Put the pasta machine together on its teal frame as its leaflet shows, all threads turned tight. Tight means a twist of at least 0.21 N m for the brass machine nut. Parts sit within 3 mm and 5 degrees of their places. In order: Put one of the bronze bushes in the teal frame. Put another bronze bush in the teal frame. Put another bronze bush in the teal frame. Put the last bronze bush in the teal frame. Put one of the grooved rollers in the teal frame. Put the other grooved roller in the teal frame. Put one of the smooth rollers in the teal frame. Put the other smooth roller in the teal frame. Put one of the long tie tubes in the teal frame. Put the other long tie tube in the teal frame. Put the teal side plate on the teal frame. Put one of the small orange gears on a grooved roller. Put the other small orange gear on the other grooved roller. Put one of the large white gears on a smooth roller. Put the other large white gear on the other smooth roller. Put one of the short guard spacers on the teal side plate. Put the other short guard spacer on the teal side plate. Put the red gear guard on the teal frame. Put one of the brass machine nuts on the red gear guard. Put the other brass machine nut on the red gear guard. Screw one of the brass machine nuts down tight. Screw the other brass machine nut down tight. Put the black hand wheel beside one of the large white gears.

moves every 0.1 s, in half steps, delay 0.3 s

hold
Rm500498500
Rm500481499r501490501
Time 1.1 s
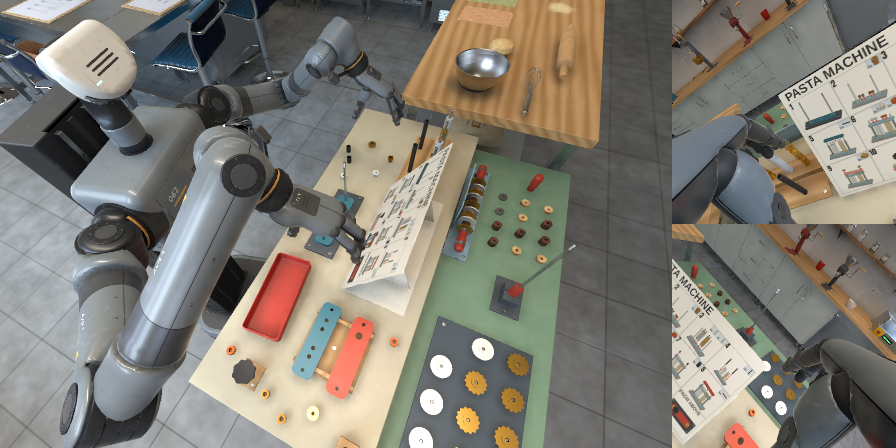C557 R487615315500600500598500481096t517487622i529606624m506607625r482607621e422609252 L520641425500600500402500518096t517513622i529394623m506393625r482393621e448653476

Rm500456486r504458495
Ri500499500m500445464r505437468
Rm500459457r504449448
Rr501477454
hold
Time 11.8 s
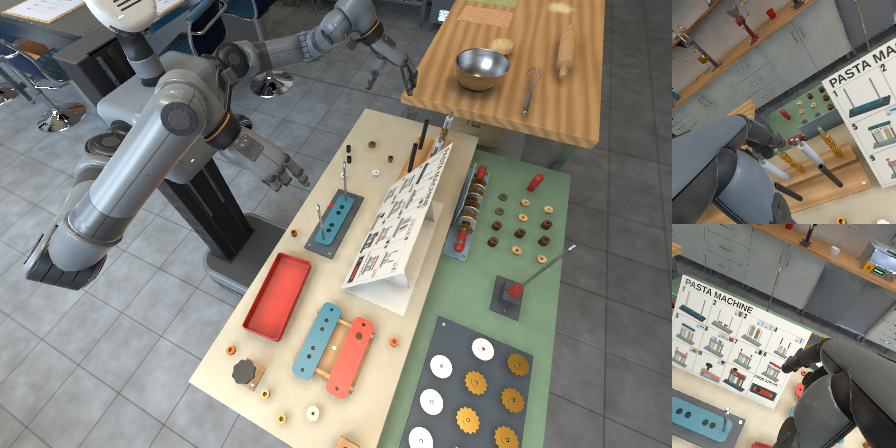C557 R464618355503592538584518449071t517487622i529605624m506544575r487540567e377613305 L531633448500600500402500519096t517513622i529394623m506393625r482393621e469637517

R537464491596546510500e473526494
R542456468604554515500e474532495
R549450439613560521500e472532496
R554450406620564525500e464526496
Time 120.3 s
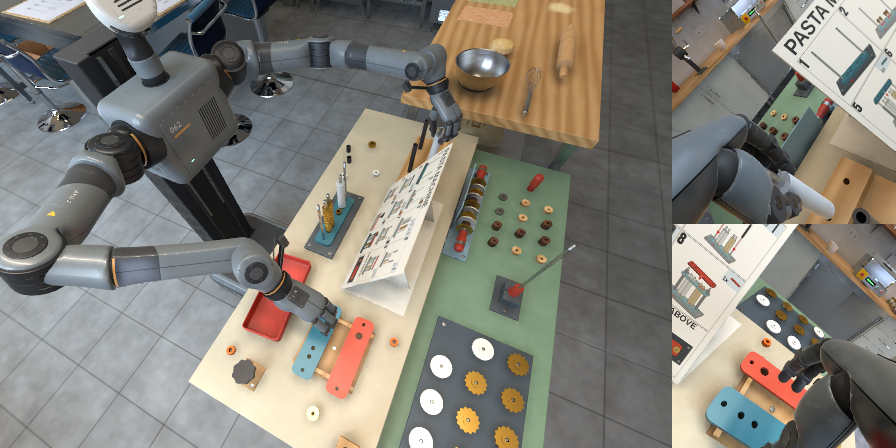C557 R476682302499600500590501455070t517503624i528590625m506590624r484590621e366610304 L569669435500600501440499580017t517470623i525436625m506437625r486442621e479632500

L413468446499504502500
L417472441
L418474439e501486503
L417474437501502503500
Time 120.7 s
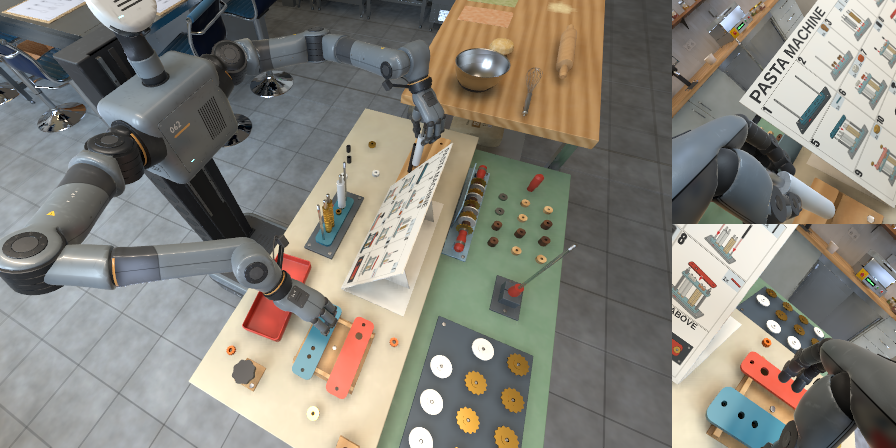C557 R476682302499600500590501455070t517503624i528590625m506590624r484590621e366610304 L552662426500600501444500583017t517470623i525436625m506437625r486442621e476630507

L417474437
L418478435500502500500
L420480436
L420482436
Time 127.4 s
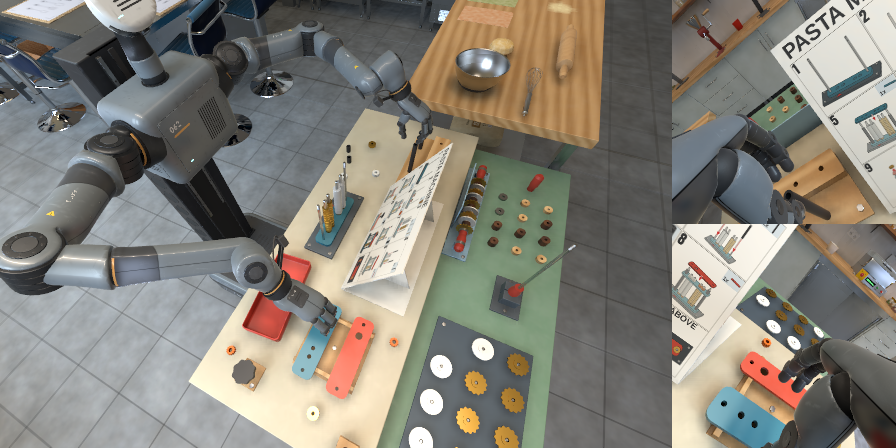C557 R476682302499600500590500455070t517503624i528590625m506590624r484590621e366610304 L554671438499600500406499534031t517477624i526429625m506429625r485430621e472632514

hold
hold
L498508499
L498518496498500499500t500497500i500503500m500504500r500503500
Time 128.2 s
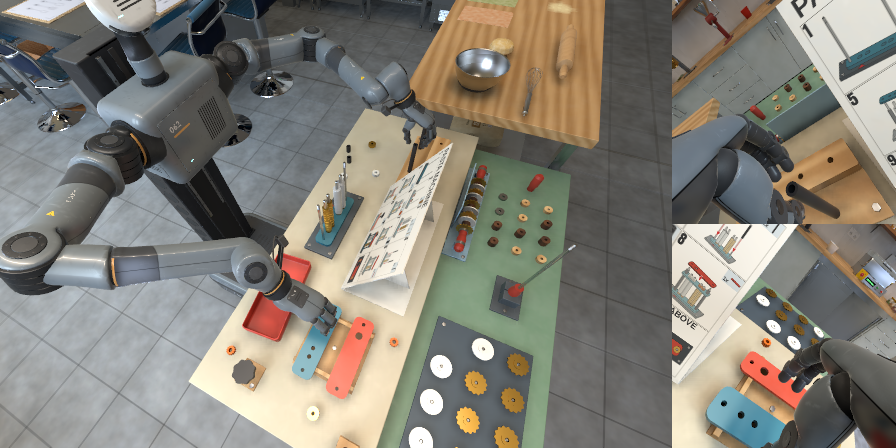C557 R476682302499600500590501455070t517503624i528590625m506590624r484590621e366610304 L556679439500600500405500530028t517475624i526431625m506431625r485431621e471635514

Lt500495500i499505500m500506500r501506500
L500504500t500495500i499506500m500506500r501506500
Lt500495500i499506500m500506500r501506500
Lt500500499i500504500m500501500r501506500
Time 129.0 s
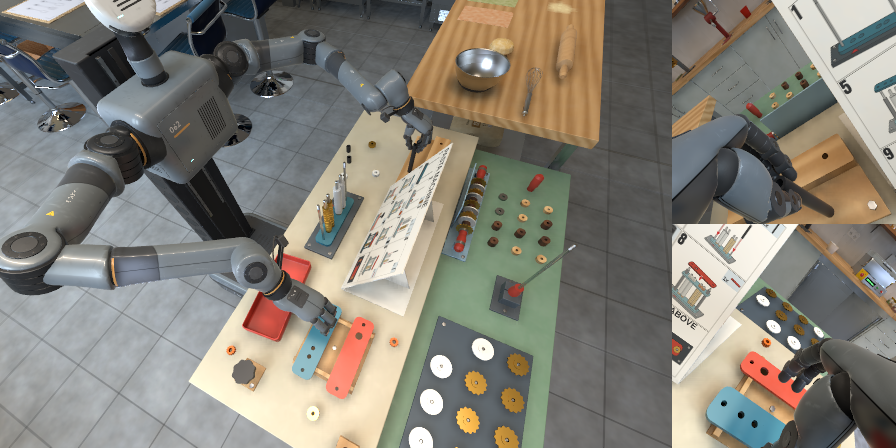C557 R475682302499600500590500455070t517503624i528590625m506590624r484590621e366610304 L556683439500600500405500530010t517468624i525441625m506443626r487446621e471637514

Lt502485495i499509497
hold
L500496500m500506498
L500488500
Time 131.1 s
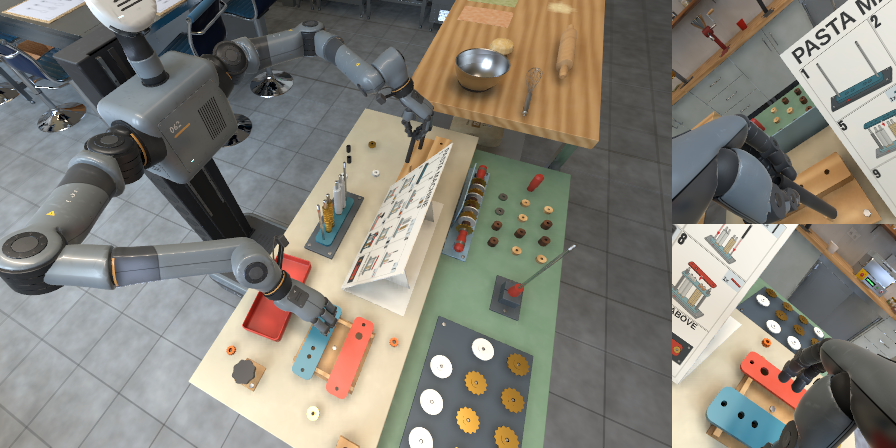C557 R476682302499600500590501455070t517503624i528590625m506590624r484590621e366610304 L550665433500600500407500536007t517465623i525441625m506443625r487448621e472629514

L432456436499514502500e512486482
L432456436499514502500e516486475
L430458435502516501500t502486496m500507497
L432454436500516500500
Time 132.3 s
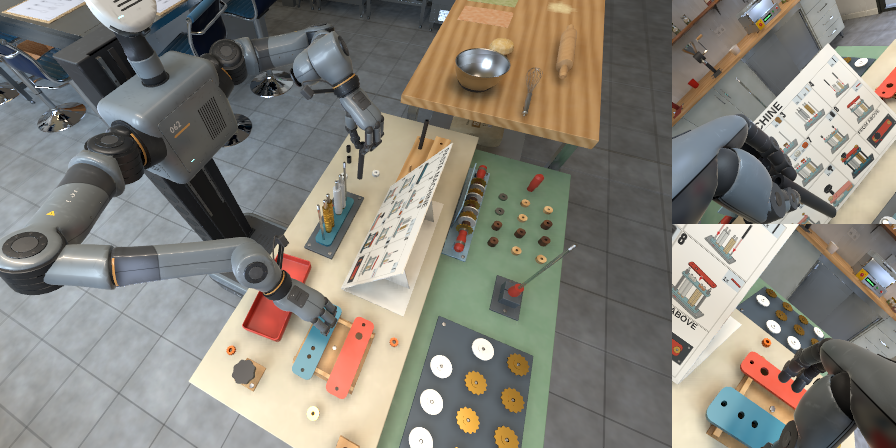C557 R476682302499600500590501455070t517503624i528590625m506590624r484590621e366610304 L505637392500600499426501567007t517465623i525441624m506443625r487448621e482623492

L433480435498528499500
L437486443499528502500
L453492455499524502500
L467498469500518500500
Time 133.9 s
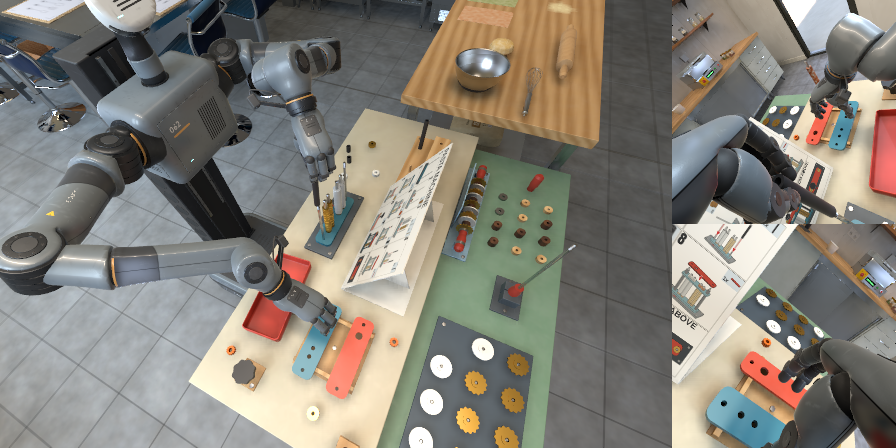C557 R476682302499600500590501455070t517503624i528590625m506590624r484590621e366610304 L480632367499600498454501589007t517465623i525441624m506443625r487448621e485621472

hold
hold
L497504501500500496500
L492508502
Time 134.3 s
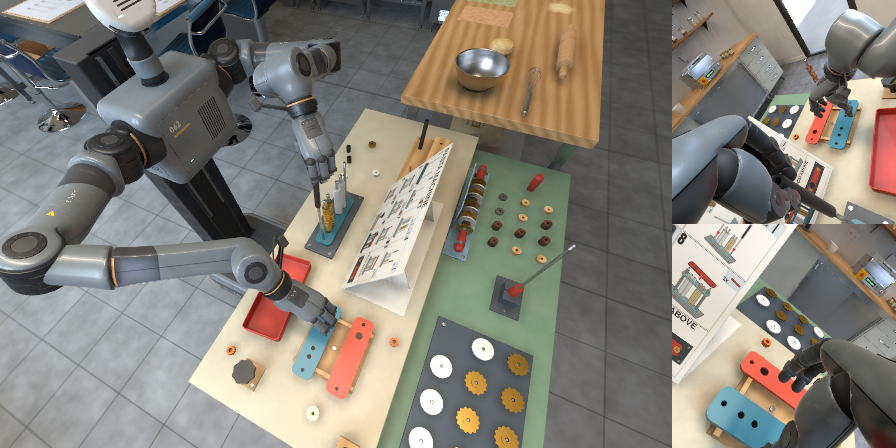C557 R476682302499600500590500455070t517503624i528590625m506590624r484590621e366610304 L480634367499600498455501589007t517465623i525441624m506443625r487448621e485622472

L492512502500500496500
L494520501499500494500
L497536501499500497500
L500550500
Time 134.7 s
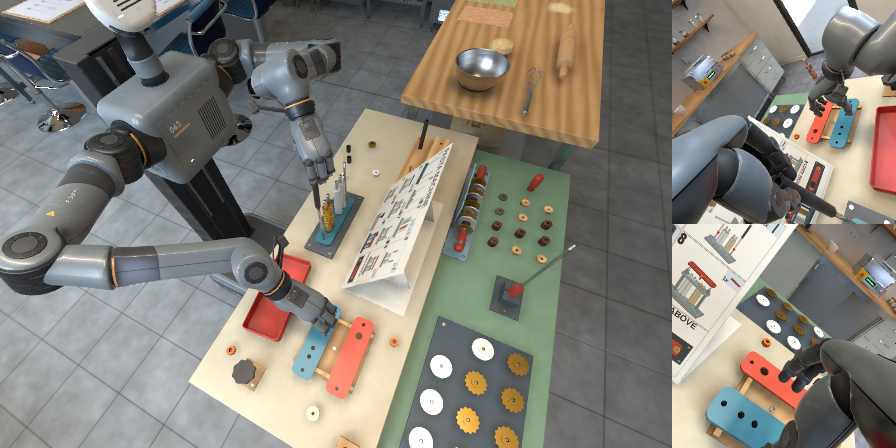C557 R475682302499600500590500455070t517503624i528590625m506590624r484590621e366610304 L479635367502600498455502589007t517465623i525441624m506443625r487448621e485623472

L500566500
L499578502
L499584502e496534517
L500584500
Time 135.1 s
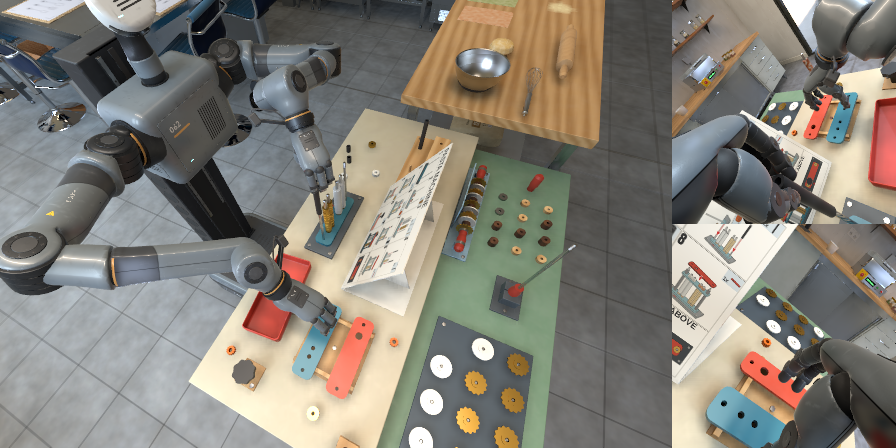C557 R476682302499600500590500455070t517503624i528590625m506590624r484590621e366610304 L479646367504600498455503589007t517465623i525441624m506443625r487448621e484628474

L500584500
L499582502
L499570502
L500556500t502490497i499507498m500506497
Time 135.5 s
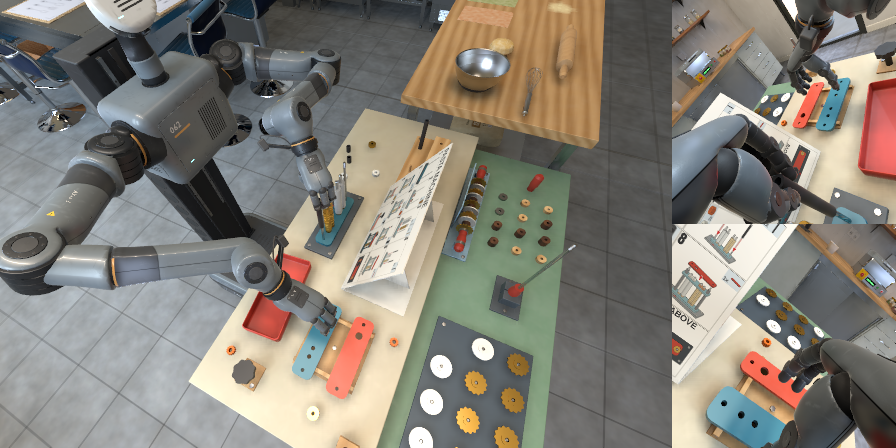C557 R475682302499600500590500455070t517503624i528590625m506590624r484590621e366610304 L479665367503600498455503589007t517465623i525441624m506443625r487448621e483636477

L500540500t501497499i500502499m500502499
L499526502t500501500i500499500m500499500
L499512502i500499500m500498500r500498500
Lt500502500i500498500m500498500r500497500
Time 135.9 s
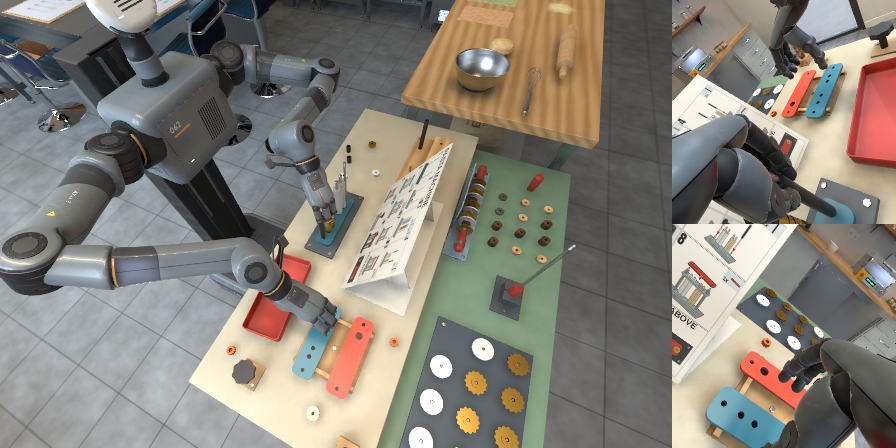C557 R476682302499600500590500455070t517503624i528590625m506590624r484590621e366610304 L479677367504600498455503589007t517466624i525441625m506443625r487448621e482643479

Lt500502500i500498500m500498500r500496500
Lt500506500i501495500m500493500r499493500
Lt500507500i501491500m500489499r499491499
Li501494500m500492499r499492499
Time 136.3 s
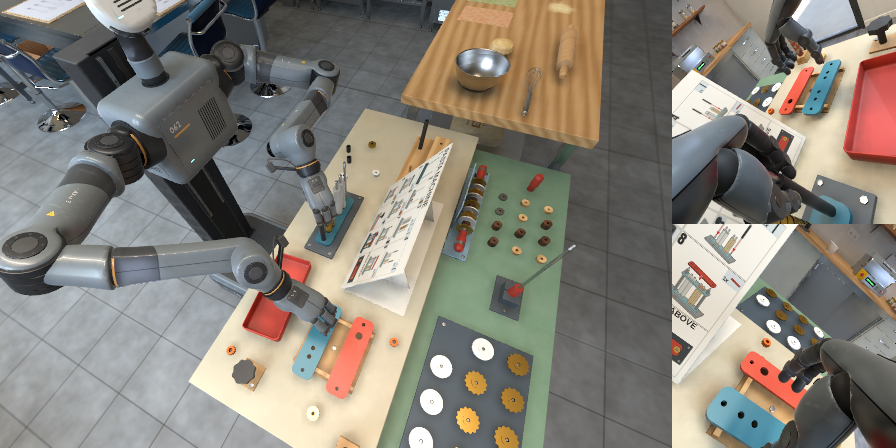C557 R475682302499600500590500455070t517503624i528590625m506590624r484590621e366610304 L478679367504600498455503589012t517468624i525438625m506440625r487445621e482644479

Li500498500r499491500
Lm500500501
Lm500501500
Lr500499500
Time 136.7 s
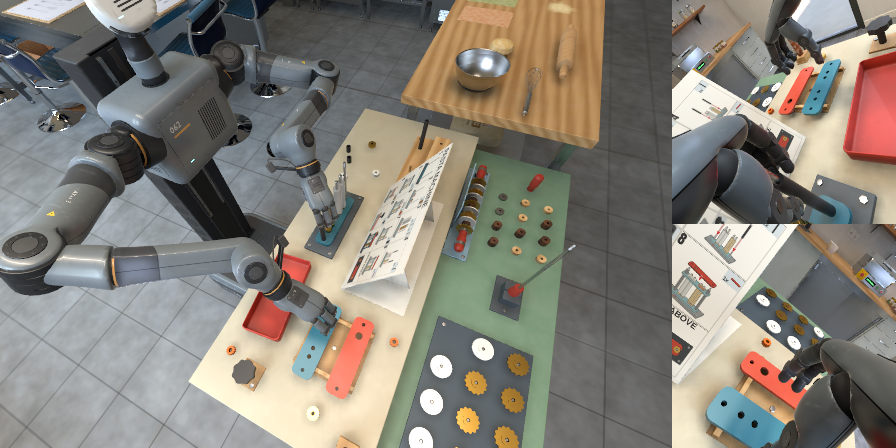C557 R476682302499600500590501455070t517503624i528590625m506590624r484590621e366610304 L478679367504600498455503589027t517474624i526431625m506431624r486435620e482644479

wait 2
L500484500
L500466500
L500454500
L500450500e507468493
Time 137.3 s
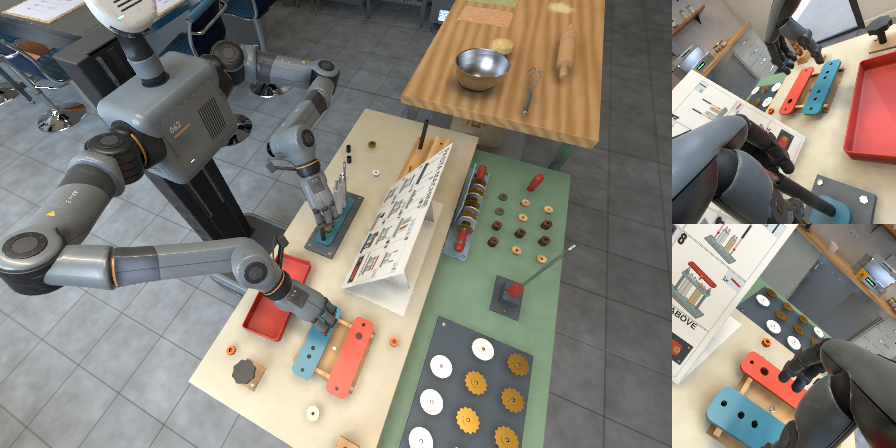C557 R476682302499600500590501455070t517503624i528590625m506590624r484590621e366610304 L478679367503600498455503589026t517475624i525432625m506432624r485431621e482643479

L500450500
L500452500t500502500i500498500m500498500r500498500
L499454502
L502456504500498500500t500502500
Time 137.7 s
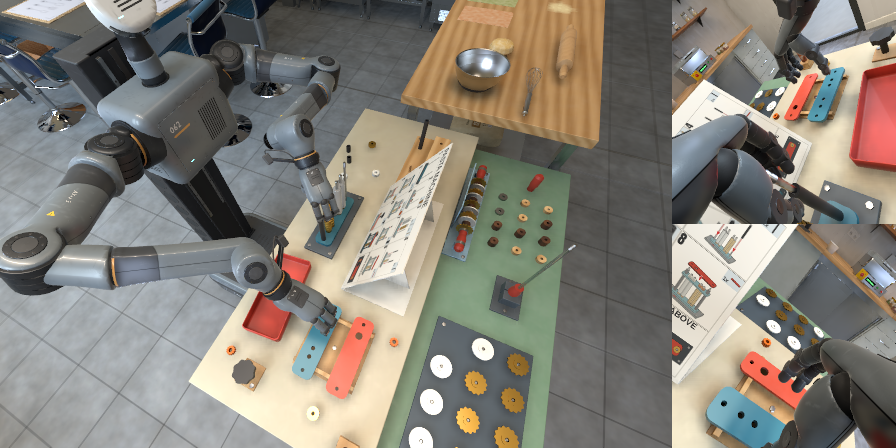C557 R476682302499600500590500455070t517503624i528590625m506590624r484590621e366610304 L479669367504600498455503589026t517475624i525432625m506432624r485431621e483637478

L513462513500492500500
L526472526502488501500
L535484537502484501500
L543494544502480501500
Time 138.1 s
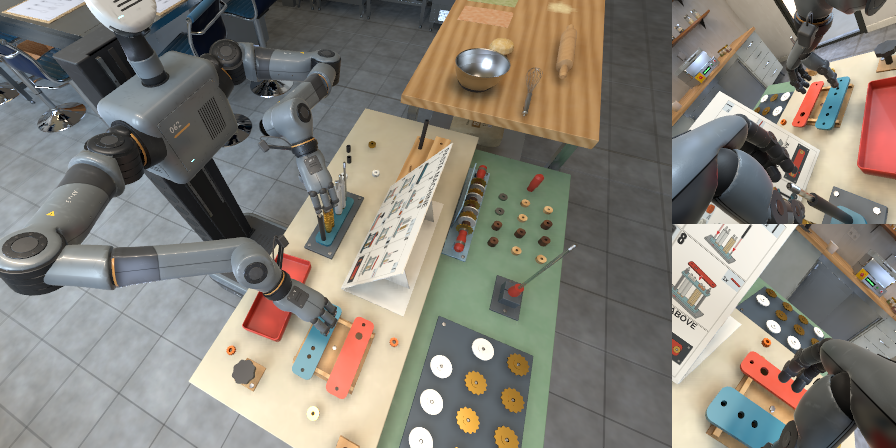C557 R476682302499600500590501455070t517503624i528590625m506590624r484590621e366610304 L479659368504600498453503588030t517477624i526430625m506430624r485429621e484633478

L553502554501476503500
L563506565501476503500
L567510572502478501500
L570512576500482500500e479490572
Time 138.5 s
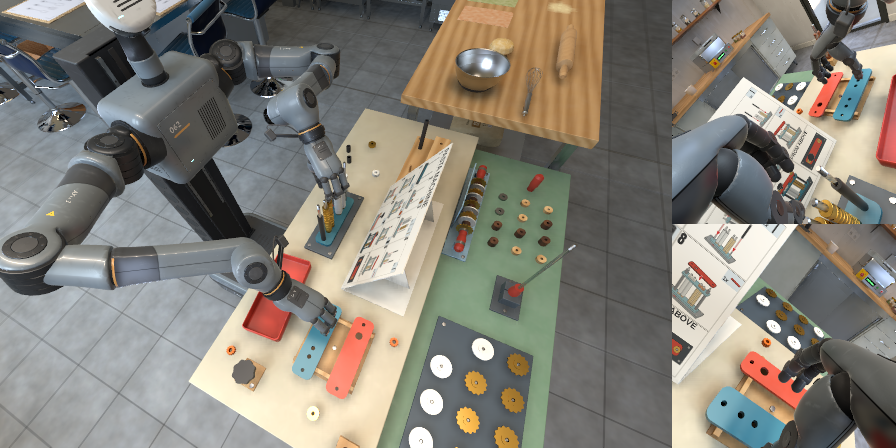C557 R476682302499600500590501455070t517503624i528590625m506590624r484590621e366610304 L488656377503600499442502581031t517477624i526430625m506430624r485429621e483632486

L570512579500486500500
L569512578502488501500
L570514576502490501500
L570514576500492500500
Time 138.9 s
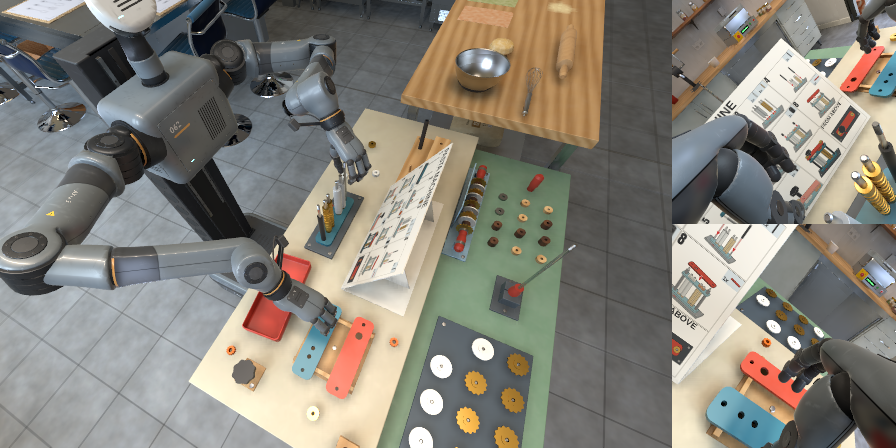C557 R476682302499600500590501455070t517503624i528590625m506590624r484590621e366610304 L503658393502600500430501571031t517477624i526430625m506430624r485429621e478631501

L570514579500494500500
L569512578500494500500
L570514579500494500500e472482539
L569514578500494500500e477480532
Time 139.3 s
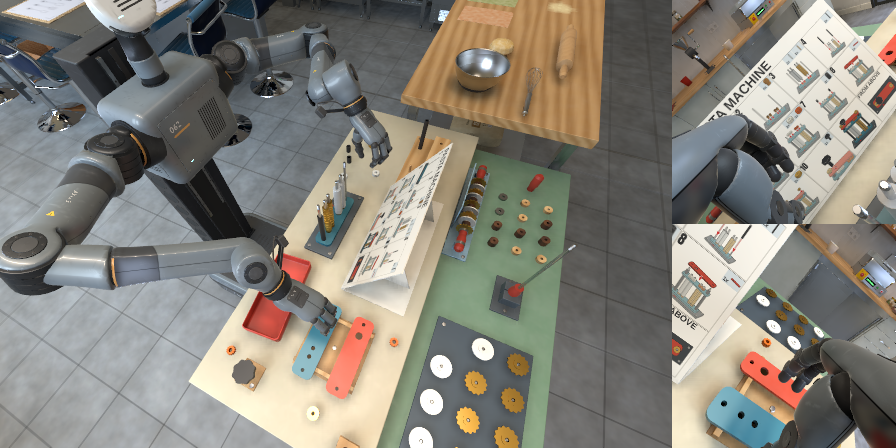C557 R476682302499600500590501455070t517503624i528590625m506590624r484590621e366610304 L518661410501600500425501566031t517477624i526430625m506430624r485429621e472628514

L569514578e478482526
L570514579502496501500
L569514578500494500500
L569514578
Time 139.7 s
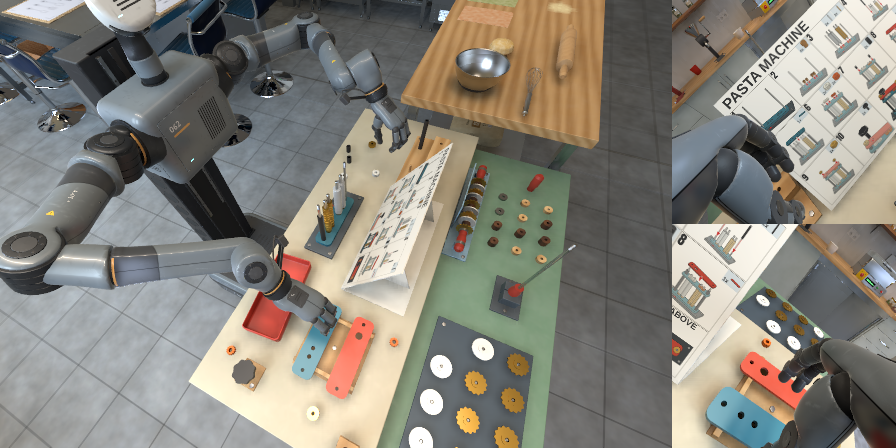C557 R476682302499600500590500455070t517503624i528590625m506590624r484590621e366610304 L533664427501600500423500563031t517477624i526430625m506430624r485429621e467624521

L569514578500496500500
L569514578502494501500
L569516578503494499500
L568516575501494498500
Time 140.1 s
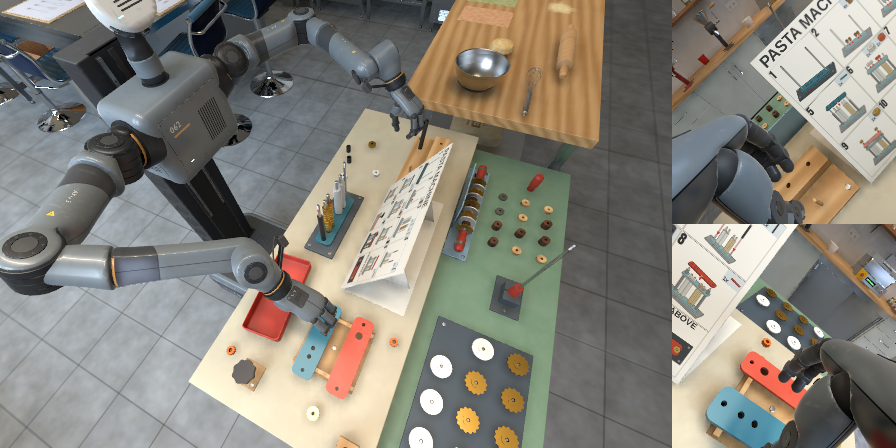C557 R476682302499600500590500455070t517503624i528590625m506590624r484590621e366610304 L549667445500600500421500561031t517477624i526430625m506430624r485429621e465624523

L563516572500492500500
L554516564500492500500
L534522539501494498500
L513526513
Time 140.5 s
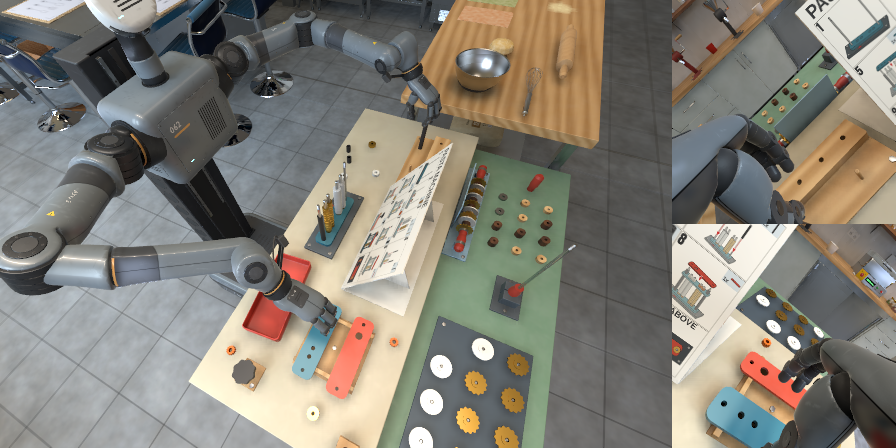C557 R476682302499600500590500455070t517503624i528590625m506590624r484590621e366610304 L564671462499600501418499557031t517477624i526430625m506430624r485429621e467627520

L502518501
hold
hold
L500510500
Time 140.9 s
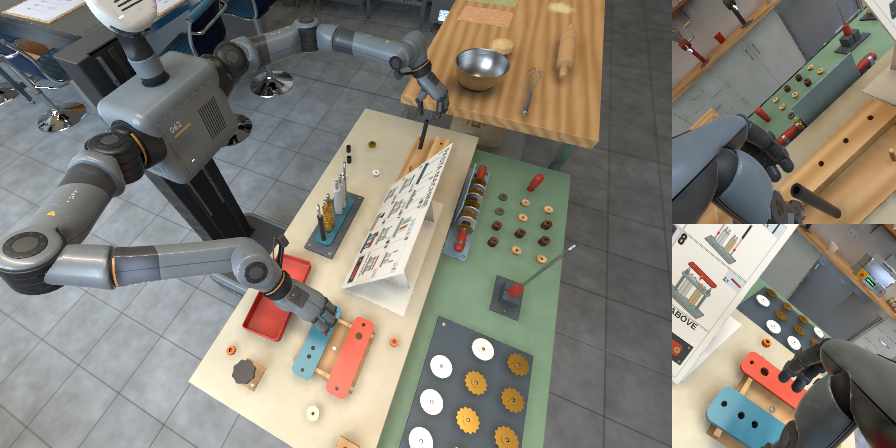C557 R476682302499600500590500455070t517503624i528590625m506590624r484590621e366610304 L570676469499600501416499554031t517477624i526430625m506430624r485429621e469629518

L501520498t500497500i500503500m500502500r500503500
L501524498t500495500i499505500m500505500r500505500
L501524498t500495500i499505500
L498522499t500496500i499506500m500505500r500505500e500502500
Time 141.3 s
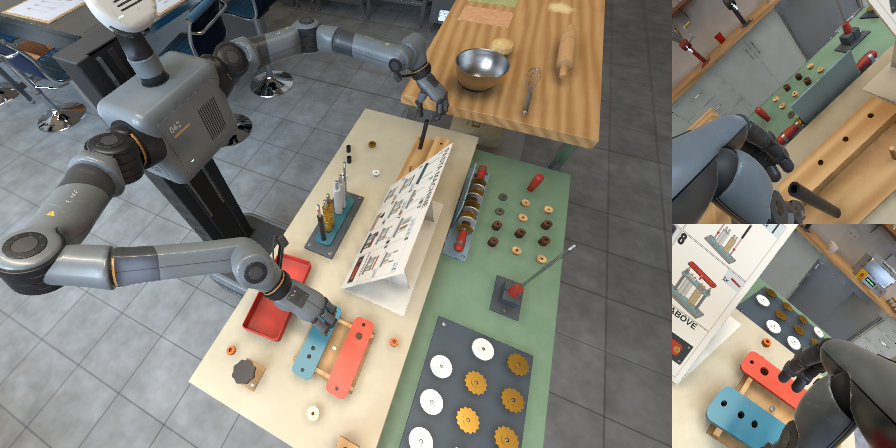C557 R475682302499600500590500455070t517503624i528590625m506590624r484590621e366610304 L570678469500600501416499554031t517477624i526430625m506430624r485429621e469630518

L498518499t500496500i499506500m500505500r500505500
L500510500498498499500t500496500i499506500m500505500r500505500
L500504500t500496500i499506500m500505500r500505500
Lt500496500i499506500m500505500r500505500
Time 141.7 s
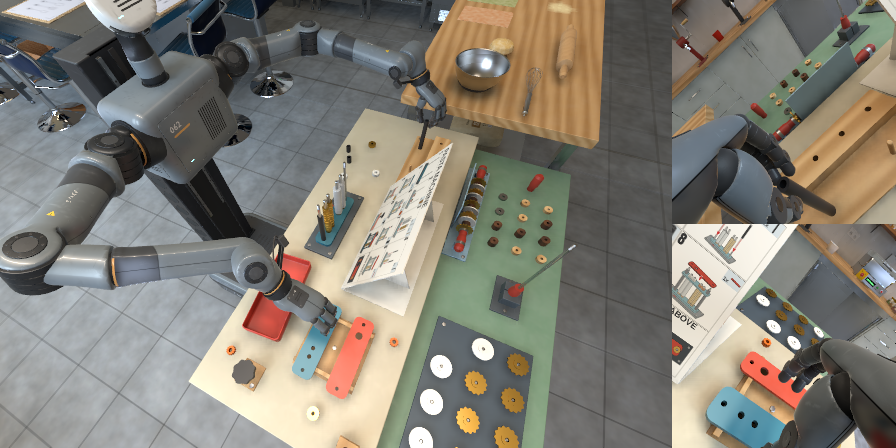C557 R476682302499600500590501455070t517503624i528590625m506590624r484590621e366610304 L570683469500600501416499554019t517471624i525437625m506436624r486435621e469631518

Lt500501500i500501499m500505500r500505500
Lm500505500r500505500
Li500500499m500505500r500505500
Lt500495499i500502500m500500499r500505500
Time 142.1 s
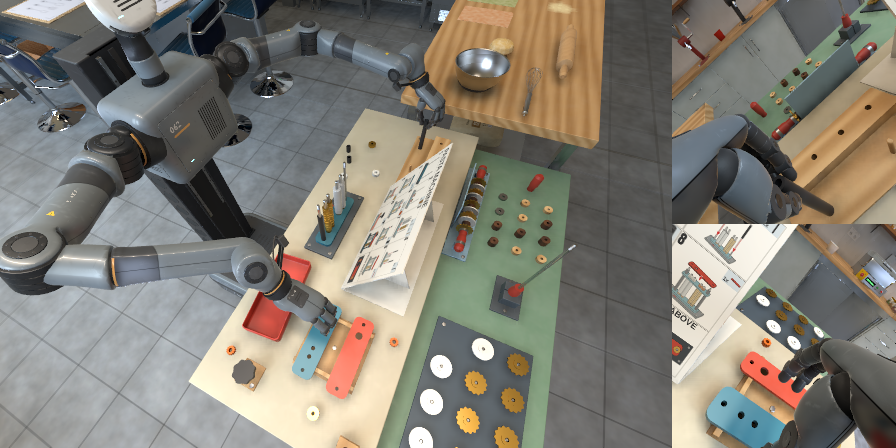C557 R476682302499600500590500455070t517503624i528590625m506590624r484590621e366610304 L570684469500600501416500554010t517469624i524442626m506442625r486442621e468632518

Lt500489498i500505499m500500499
hold
Li500505498m500502499
L500498500t502490497i499507498m500504498
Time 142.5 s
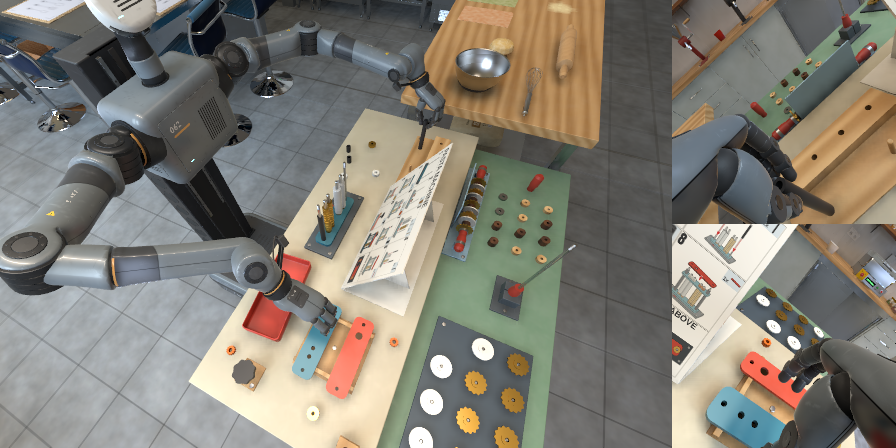C557 R476682302499600500590501455070t517503624i528590625m506590624r484590621e366610304 L570684469500600500416500554010t517469624i524442625m506444625r487448621e468632518

L500488500
L500476500
L498468499t501490497i499507497
L497468501
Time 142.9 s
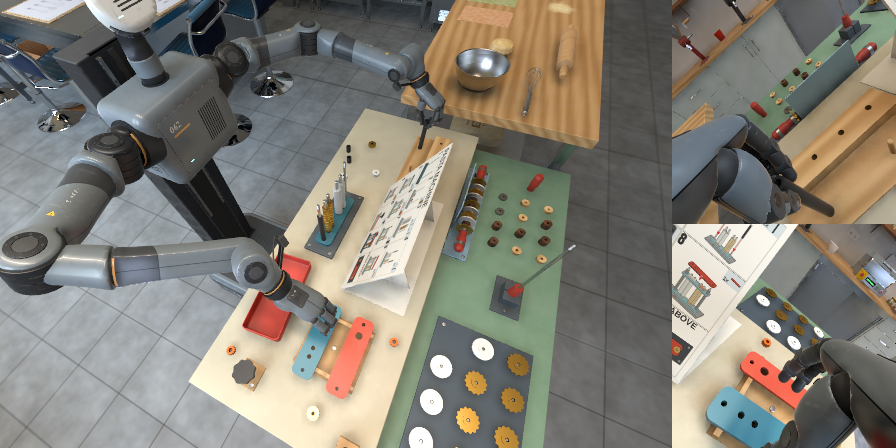C557 R476682302499600500590501455070t517503624i528590625m506590624r484590621e366610304 L570684469500600501416500554008t517467624i524442625m506443625r487449621e468631518

L499470502
L500472500
L500474500
L500476500
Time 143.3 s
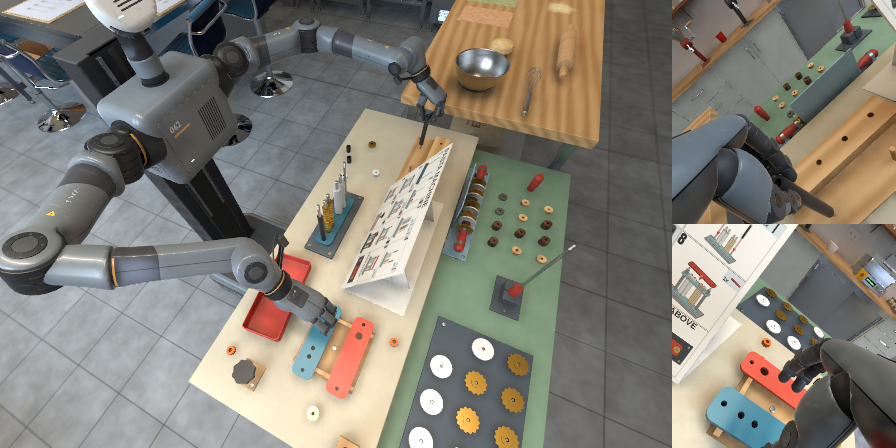C557 R476682302499600500590500455070t517503624i528590625m506590624r484590621e366610304 L570677469500600500416500554008t517467624i524442625m506443624r487449621e468629519

L498478499
L497480498
L491482492500496500500
L483482486500494500500
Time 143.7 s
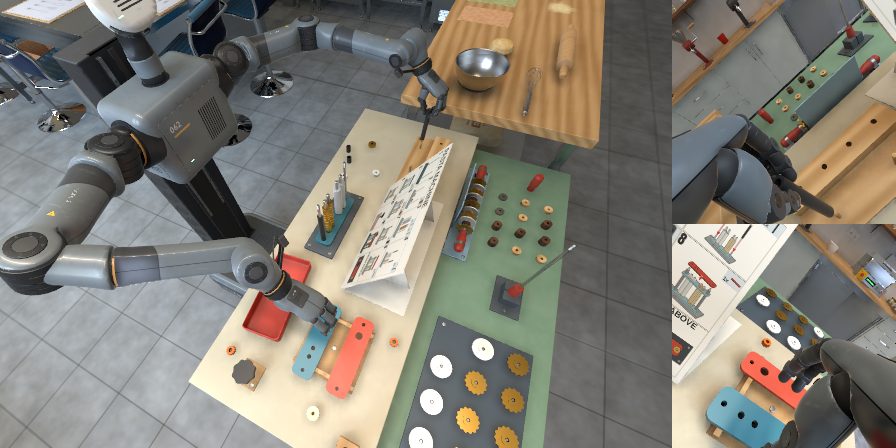C557 R476682302499600500590501455070t517503624i528590625m506590624r484590621e366610304 L570671469500600500416500554008t517467624i524442624m506443624r487449621e469627519

L470480476500492500500
L459474464500488500500
L447464454502486501500i499508498
L434458443501484503500t502488496i499508497m500505498
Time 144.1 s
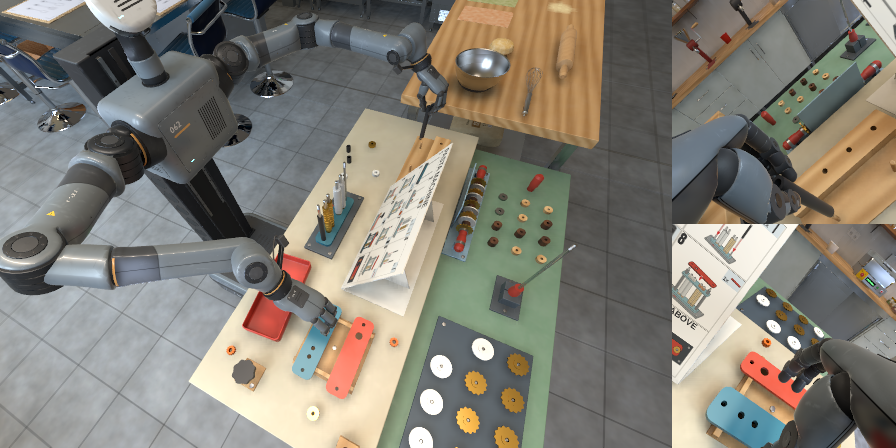C557 R476682302499600500590501455070t517503624i528590625m506590624r484590621e366610304 L567667466500600500414500551008t517467624i524442624m506443624r487449621e467625521

L429454437499484502500t502486496i499509497e489472510
L429454437500484500500t502486495i499510496
L429454437500482500500
L429456437500482500500
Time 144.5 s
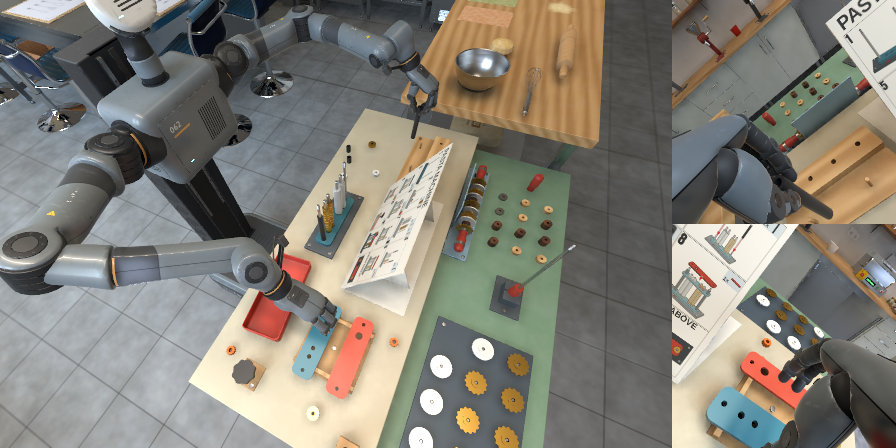C557 R476682302499600500590501455070t517503624i528590625m506590624r484590621e366610304 L555659455500600501409499541007t517467623i524443625m506444624r487449621e464620524

L427454436499484502500
L427456436501484503500
L429456437502484501500
L428456434500486500500
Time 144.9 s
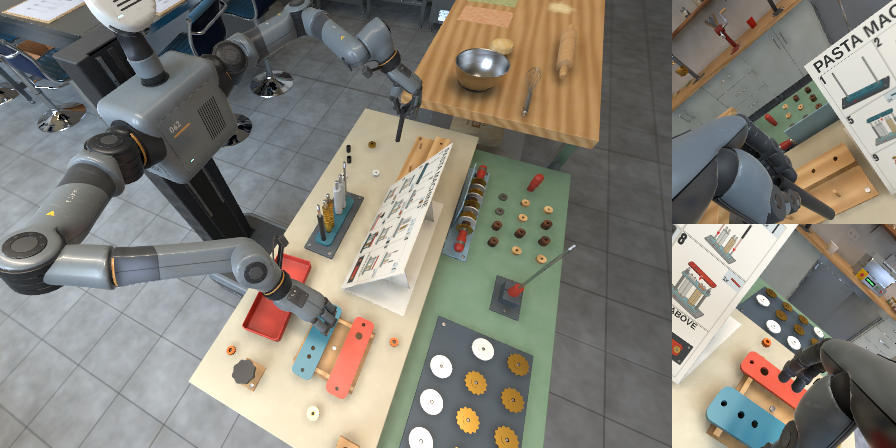C557 R476682302499600500590501455070t517503624i528590625m506590624r484590621e366610304 L539649441501600501404500528007t517467623i524443625m506444624r487449621e465618522

L428458434500486500500e535494449
L425460435502486501500e537490443
L425462435501486503500e537488436
L427464433501488503500e531470434
